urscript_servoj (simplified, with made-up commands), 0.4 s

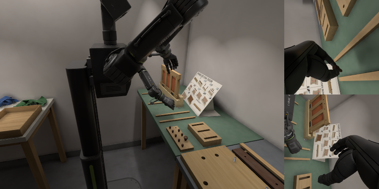R joints 137 19 -113 131 70 -49 68, 395 44 424, 28 -11 -95, 60 79 9, 63, tips 13 2 104, 18 77 105, 3 77 105, -11 77 102, -23 78 90. L joints 64 51 -115 108 -19 -40 48, 493 181 82, 61 29 -74, -44 90 -1, 2, tips 13 -28 104, 13 -49 106, 5 -38 53, -9 -35 47, -18 -35 43. Torso joints 925. Base. Camera 32 -768 640, 21 90 -39, 97 -23 0
right: servoj([2.3938, 0.3353, -1.9755, 2.2821, 1.2250, -0.8530, 1.1923])
right: rq_move(57)
right: set_thumb([0.013, 0.002, 0.104])
right: set_index([0.018, 0.077, 0.105])
right: set_middle([0.003, 0.077, 0.105])
right: set_ring([-0.011, 0.077, 0.102])
right: set_little([-0.023, 0.078, 0.090])
left: servoj([1.1231, 0.8920, -2.0133, 1.8881, -0.3382, -0.7029, 0.8343])
left: rq_move(248)
left: set_thumb([0.013, -0.028, 0.104])
left: set_index([0.013, -0.049, 0.106])
left: set_middle([0.005, -0.038, 0.053])
left: set_ring([-0.009, -0.035, 0.047])
left: set_little([-0.018, -0.035, 0.043])
set_torso([0.925])
set_base([0.000, 0.000, 0.0000])

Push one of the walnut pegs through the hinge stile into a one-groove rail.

right: rq_move(55)
right: set_thumb([0.013, 0.001, 0.104])
left: servoj([1.0593, 1.0263, -2.0040, 1.7859, -0.8422, -0.5804, 0.8939])
left: rq_move(255)
left: set_thumb([0.014, -0.040, 0.100])
left: set_index([0.015, -0.036, 0.101])
set_base([0.000, 0.000, -0.0002])
